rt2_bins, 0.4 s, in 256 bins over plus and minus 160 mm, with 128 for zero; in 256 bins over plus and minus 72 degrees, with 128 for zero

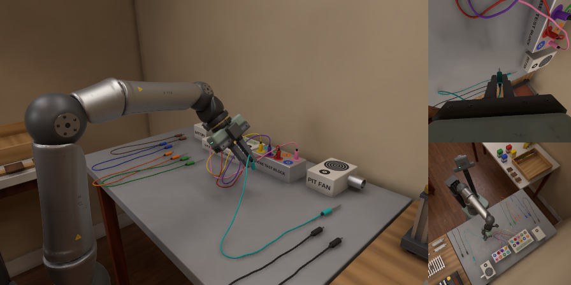R 469 -182 119, 18 -59 -79, 90 -23 38, 12. Base. Camera -184 -533 469, 76 54 -37, 57 -82 -3

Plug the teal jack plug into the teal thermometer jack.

0 170 196 156 127 162 182 254 128 128 128
